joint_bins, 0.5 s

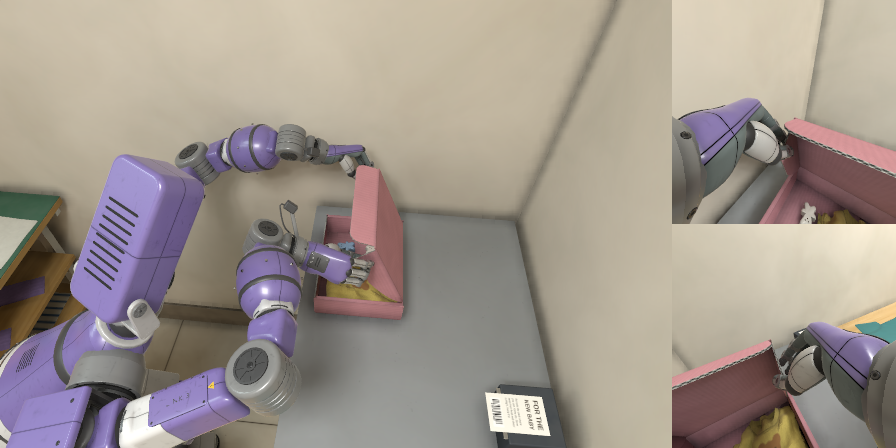R joints 148 -4 -91 97 45 -103 156, 570 158 210, 66 42 -63, 64 -74 19, 13, tips 18 35 124, 20 67 127, 4 57 123, -13 60 121. L joints 108 82 -46 104 65 -58 75, 610 408 214, 55 -38 -75, -74 -63 -22, 0, tips 18 -43 124, 18 -60 127, 4 -51 123, -12 -48 121. Torso joints 241. Base. Camera 480 -444 1002, 4 67 -74, 100 -5 1

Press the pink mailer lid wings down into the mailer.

127 128 125 134 122 125 134 0 128 129 128 128 127 127 128 128 128 128 128 128 124 134 127 133 128 136 131 0 128 128 128 128 128 128 128 128 128 128 128 128 128 128 128 128
